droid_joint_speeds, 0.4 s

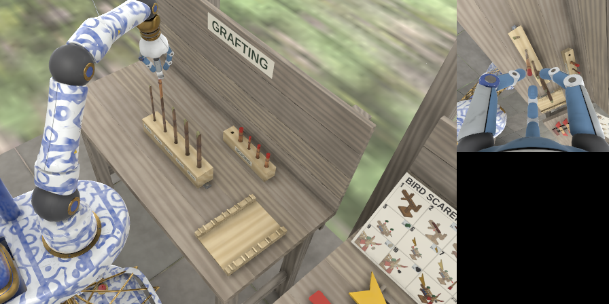R joints -33 27 0 76 -2 70 87, 518 287 1129, 13 4 -99, 59 -80 5, 29, tips 0 -23 146, 19 11 147, -19 11 147. Torso joints 569. Base. Camera 37 -704 2067, 39 49 -78, 82 -58 4

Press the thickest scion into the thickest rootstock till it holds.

[0.28, 0.21, -0.06, -0.31, 0.05, 0.05, -0.31, 0.79, 0.000, 0.000, 0.000, 0.000, 0.000, 0.000, 0.000, 0.000, 0.000, 0.000, 0.000, 0.000, 0.000]
